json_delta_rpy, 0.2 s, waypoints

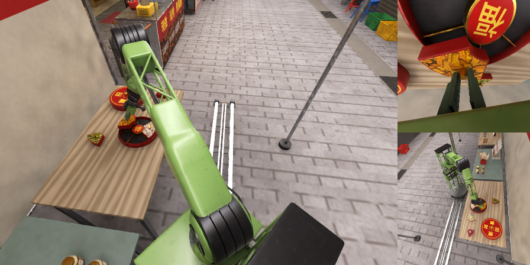R 994 -130 888, 20 46 -87, -91 42 1, 17. Base. Camera -3 141 1782, 48 -46 -75, -69 -72 0

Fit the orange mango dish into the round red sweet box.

{"arm": {"position": {"x": 0.1, "y": 0.2, "z": -30.0}, "rotation": {"roll": -0.6, "pitch": -0.8, "yaw": -0.1}, "grip": 0.01}, "base": {"forward": 0.0, "left": -0.1, "turn_left": 0.0}}
